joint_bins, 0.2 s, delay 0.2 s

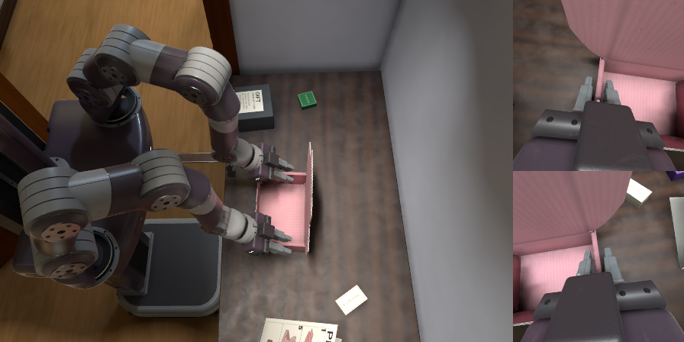R joints -22 22 74 78 34 -41 -10, 474 -108 60, 71 -10 -70, -8 -99 7, 24. L joints -19 46 34 106 16 -50 -3, 486 96 58, 70 -1 -72, -8 -100 -6, 24. Torso joints 813. Base. Camera 468 -394 1119, -6 43 -90, 100 1 -6

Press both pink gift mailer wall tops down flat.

147 112 130 123 66 175 179 50 139 120 118 128 97 170 153 48 128 128 128 128
